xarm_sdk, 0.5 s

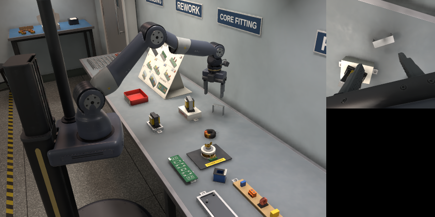R 653 166 127, 0 0 -100, 72 -70 0, 77. Base. Camera 199 -1130 771, 13 87 -47, 98 -17 -6
arm.set_servo_cartesian([652.6, 165.8, 126.5, -179.9, 0.3, 45.9])
arm.set_gripper_position(592)
base.move(0.0, 0.0, 0.0)

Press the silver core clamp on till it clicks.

arm.set_servo_cartesian([682.7, 170.3, 83.5, -180.2, -0.2, 47.6])
base.move(0.0, 0.2, 0.0)
